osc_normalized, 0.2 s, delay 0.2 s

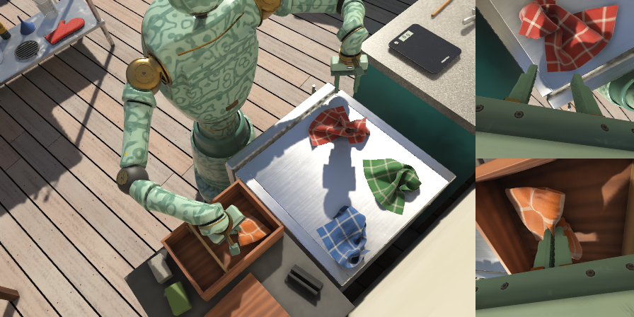R 547 -296 75, -1 27 -96, 1 -96 -27, 3. L 434 294 151, 17 -9 -98, -69 -72 -5, 50. Base. Camera 901 -427 1177, -43 23 -87, 63 77 -10

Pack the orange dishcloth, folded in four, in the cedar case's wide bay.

[-0.002, -0.053, -0.078, 0.000, 0.000, 0.000, 0.96, 0.000, 0.000, 0.000, 0.000, 0.000, 0.000, 0.08, 0.000, 0.000, 0.000]
